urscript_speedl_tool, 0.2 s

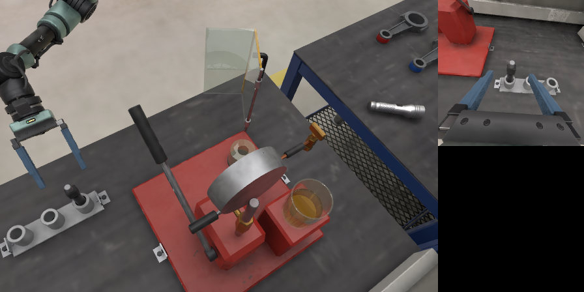R -305 661 278, 44 57 -70, -85 0 -53, 80. Camera 798, 6 88 48, 100 -7 0

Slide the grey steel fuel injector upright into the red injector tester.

speedl(in_tool([0.001, -0.004, 0.084, 0.00, 0.00, 0.00]), a=5)
rq_move(108)
